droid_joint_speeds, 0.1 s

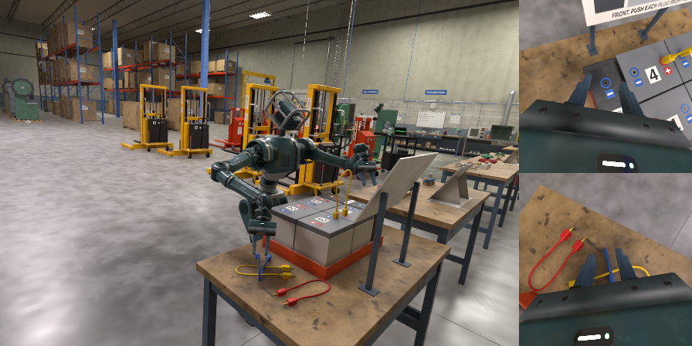R joints 44 77 -58 88 42 -58 73, 498 -600 123, 43 -48 -76, -74 -67 0, 36. L joints 73 34 -52 101 62 -83 23, 573 106 327, 54 -33 -77, -53 -85 -1, 50. Torso joints 377. Base. Camera 1212 -1338 665, -70 69 -22, 69 72 7

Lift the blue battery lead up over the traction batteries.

[0.03, -0.33, 0.00, -0.46, -0.13, -0.04, 0.07, 0.67, 0.00, 0.00, 0.00, -0.01, 0.00, 0.00, 0.00, 0.54, 0.000, 0.000, 0.000, 0.00]
